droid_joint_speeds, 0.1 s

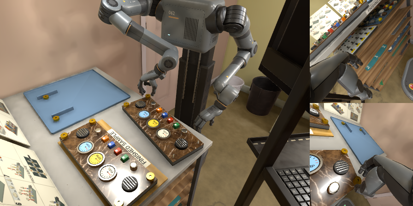R joints 92 29 -104 126 82 -98 -170, 370 -37 944, -1 1 -100, 27 -96 -1, 34, tips 17 22 123, 26 72 125, 6 72 124, -13 40 66. L joints -52 17 -9 132 32 -47 -37, 252 251 782, 0 0 -100, -87 50 0, 80, tips 17 2 123, 28 -94 124, 6 -95 125, -17 -96 121. Torso joints 737. Base. Camera 1061 502 1533, -65 -46 -60, -59 81 1

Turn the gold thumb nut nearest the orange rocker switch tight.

[-0.05, -0.08, -0.05, -0.10, -0.06, 0.03, 0.00, 0.67, 0.000, 0.019, 0.000, -0.004, -0.030, 0.000, 0.000, -0.027, 0.000, 0.000, 0.000, 0.000, 0.00, 0.00, 0.00, 0.00, -0.01, -0.01, 0.00, 0.16, 0.000, 0.000, 0.000, 0.000, 0.000, 0.000, 0.000, 0.000, 0.000, 0.000, 0.000, 0.000, -0.001, 0.000, 0.000, 0.00]
